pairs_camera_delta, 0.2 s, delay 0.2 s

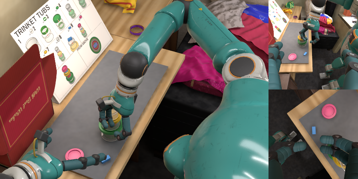R -66 125 1188, -28 81 52, -56 -57 59, 26, tips 0 -22 129, 12 21 130, -12 21 130. L -142 132 931, 45 -24 86, 88 28 -38, 126, tips 0 75 145, 12 -74 147, -12 -74 147. Base. Camera 1048, 1 -72 -70

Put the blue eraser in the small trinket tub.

R: position x=-16 y=+51 z=+38 rotation rx=+6.4 ry=+6.6 rz=-6.7 grip=-1 thumb thumb_x=+0 thumb_y=+0 thumb_z=+0 index index_x=+0 index_y=+0 index_z=+0 middle middle_x=+0 middle_y=+0 middle_z=+0 | L: position x=+0 y=+0 z=+0 | base forward=+0 left=+0 turn_left=+0.0
